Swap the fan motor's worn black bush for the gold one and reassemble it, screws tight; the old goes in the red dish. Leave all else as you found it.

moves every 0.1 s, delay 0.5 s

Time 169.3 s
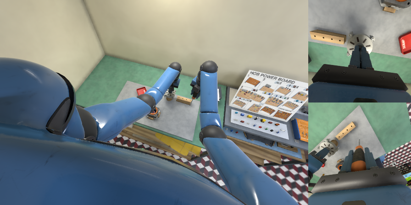C561 R565671361500600500571500430030e558629283 L530699388500600500405500533007e489628321 E525560

hold
L500499500
L500502500
L500503500
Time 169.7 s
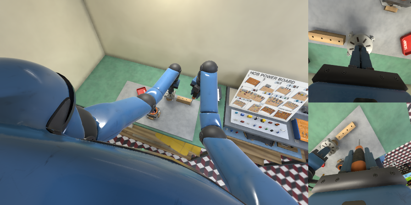C561 R565671361500600500571500430030e558629283 L531701388500600500405500533007e489627321 E525560

L500502500
L500501500
L500502499
L500502499
L500501500
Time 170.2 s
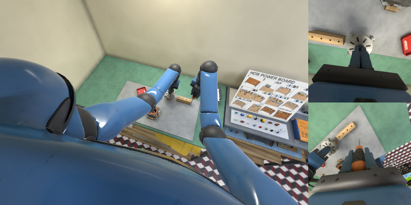C561 R565671361500600500571500430030e558629283 L531702389500600500405500533007e489627322 E525560

L500501500
L500502500
L500502500
L500501500
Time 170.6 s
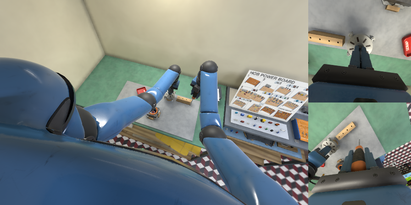C561 R565671361500600500571500430030e558629283 L531703389500600500405500533007e489627322 E525560

L500502500
L500502500
L500498500
hold
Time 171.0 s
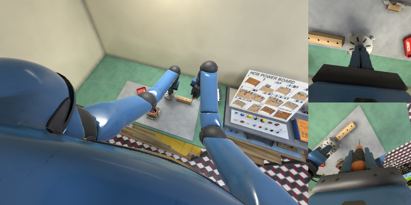C561 R565671361500600500571500430030e558629283 L531705389500600500405500533007e490626323 E525560

hold
hold
hold
hold
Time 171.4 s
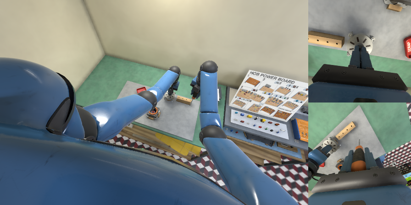C561 R565671361500600500571500430030e558629284 L531706389500600500405500533007e490625324 E525560

L500499500501500500523
hold
hold
hold
hold
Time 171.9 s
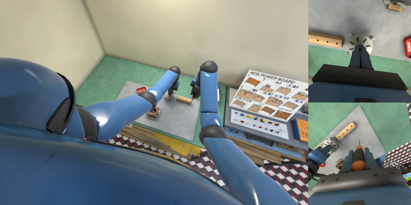C561 R565671361500600500571500430030e558629283 L531706389500600499405500533007e490625323 E525560

hold
hold
L500492499
L500481499
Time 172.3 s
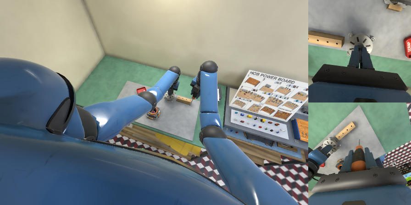C561 R565671361500600500571500430030e558629283 L531706389500600500405500533017e490626323 E525560

L499474499
L499471499500500500540
L497475496500500500540
L493484492499500500540
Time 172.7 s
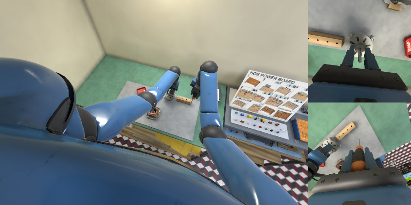C561 R565671361500600500571500430030e558629283 L531705389500600500405500533030e490626323 E525560

L486493486499500500540
L479497480500500500540
L472500472500500500540
L467500466500500500539
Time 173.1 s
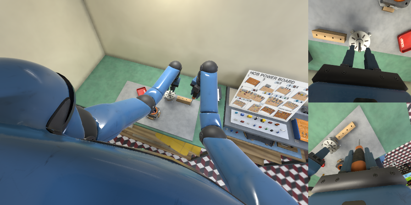C561 R565671361500600500571500430030e558629283 L531694389500600501405500533030e488629321 E525560

L464500463
L463501462
L466502465
L470502469
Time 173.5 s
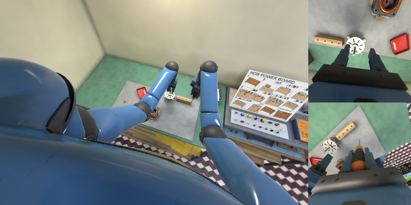C561 R565671361500600500571500430030e558629283 L523691381501600501406500533062e483635314 E525560

L476507475
L482513482
L489522490
L495529496
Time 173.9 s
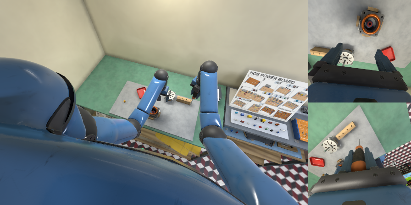C561 R565671361500600500571500430030e558629284 L508691366501600501406501533094e472646298 E525560

L499529498
L500523499
L500513500
L500504500
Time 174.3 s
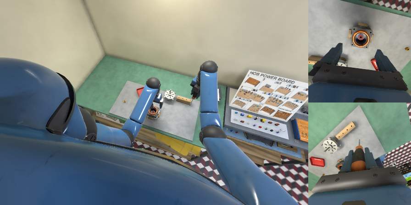C561 R565671361500600500571500430030e558629284 L498695356501600501406500533094e464651286 E525560

hold
hold
hold
L500509499
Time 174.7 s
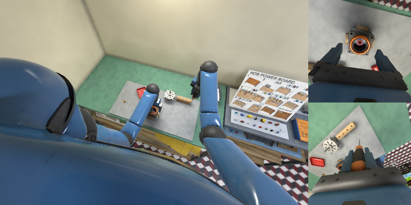C561 R565671361500600500571500430030e558629283 L498706355500600500406500533094e463651283 E525560

L500517499
L499519500
L499518500
L500515500
L500510500
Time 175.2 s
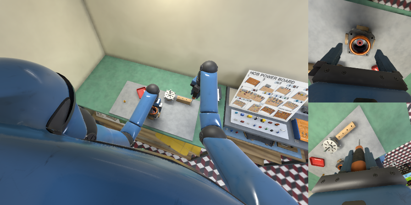C561 R565671361500600500571500430030e558629283 L498707355501600501406500533094e463651283 E525560

L500504500
L500501499
hold
L500499500500500500473
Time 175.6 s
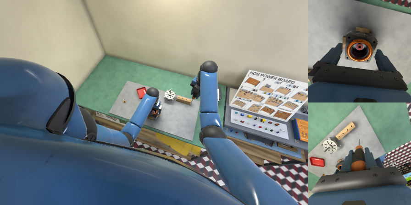C561 R565671361500600500571500430030e558629283 L497716355500600500406500533094e463651283 E525560

hold
hold
hold
hold
